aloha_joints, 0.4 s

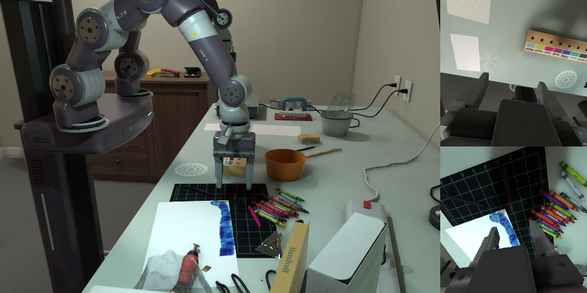R joints 9 35 14 98 0 34 -100, 465 -254 67, -1 0 -100, 100 2 -1, 60. L joints 7 4 13 113 0 50 -7, 377 230 217, 0 0 -100, 0 -100 0, 94. Torso joints 617. Base. Camera 539 -1031 442, -13 93 -34, 99 13 -1
[0.129, 0.065, 0.231, 1.980, 0.000, 0.867, -0.130, 1.00, 0.158, 0.606, 0.247, 1.706, -0.004, 0.589, -1.743, 0.64, 0.617, 0.000, 0.000, 0.000]

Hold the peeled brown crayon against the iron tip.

[0.130, 0.037, 0.286, 1.950, 0.000, 0.869, -0.130, 1.00, 0.119, 0.722, 0.202, 1.734, -0.003, 0.494, -1.697, 0.32, 0.618, 0.000, 0.000, 0.000]
